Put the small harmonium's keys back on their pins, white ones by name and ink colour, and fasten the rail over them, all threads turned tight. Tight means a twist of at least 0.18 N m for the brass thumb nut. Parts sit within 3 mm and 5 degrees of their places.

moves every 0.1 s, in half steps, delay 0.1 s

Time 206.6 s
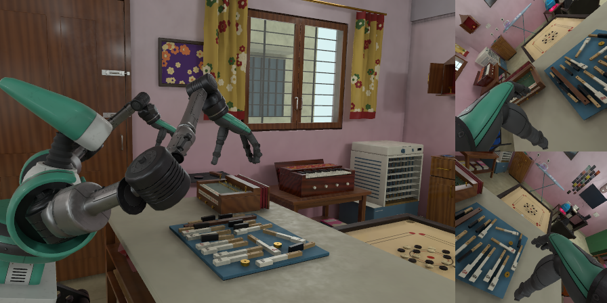C508 R505538500500600500590500545096t515488623i521606624m504606625r487607622l472604602e468535418 L445549592499600500410499456096t515512623i521394624m504394625r487393622l472396602e358544615

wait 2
Li501500500r500511501l500502501
Li502500500m501500500r500542494l502524507
Li502500500m502500500r502563467l506554496
Lr503549448l507560467
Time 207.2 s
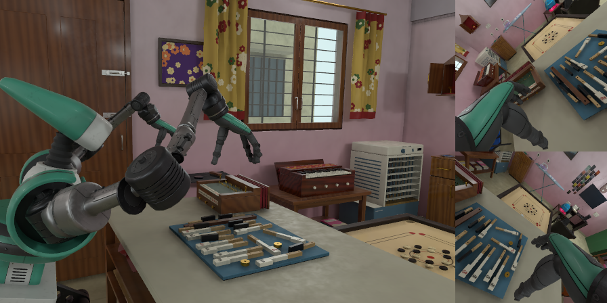C508 R505538500500600500590500545096t515488623i521606624m504606625r487607622l472604602e468535418 L445549592499600500410499456096t515512623i523395624m505394625r488440612l475426609e358544615

Ll504536455
Ll501509467
Ll500499486
Li500502501r500499495l501499494
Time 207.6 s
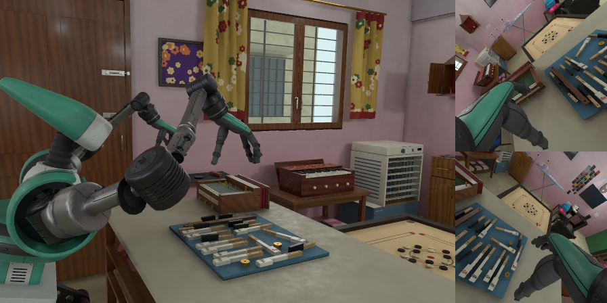C508 R505538500500600500590500545096t515488623i521606624m504606625r487607622l472604602e468535418 L445549592499600500410499456096t515512623i523394624m506394625r490461570l478462563e358544615

R497494493 L509498496500492500500t500494501i500509501m500506500
R491484480 L525496488500478500500t500489501i500514501m500512500
R485470467 L547502478500460500500t500488501i501512500m500512500
R479460455 L569514468500446500500t500488500i501510500m500512500
